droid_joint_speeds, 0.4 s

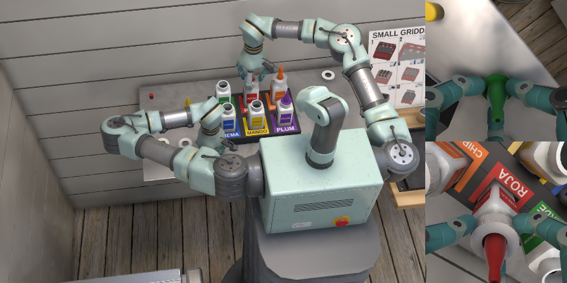R joints 106 -5 -108 66 -96 95 116, 534 82 152, 0 0 -100, -18 98 0, 44, tips 0 -31 146, 26 12 146, -26 17 147. L joints 77 58 -92 139 -138 105 -143, 328 244 27, 0 0 -100, -98 19 0, 26, tips 0 20 147, 18 -11 146, -18 -11 146. Torso joints 394. Base. Camera -661 318 1497, 58 -5 -81, -11 -99 -2

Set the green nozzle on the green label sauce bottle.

[0.13, 0.01, 0.03, -0.02, 0.06, 0.12, -0.09, 0.59, 0.000, -0.016, 0.001, 0.015, 0.011, 0.001, -0.013, 0.007, 0.001, 0.03, 0.01, 0.02, 0.02, 0.04, 0.03, 0.00, 0.98, 0.000, -0.012, 0.000, -0.009, 0.006, 0.000, 0.009, 0.005, 0.000, 0.000, 0.000, 0.000, 0.000]
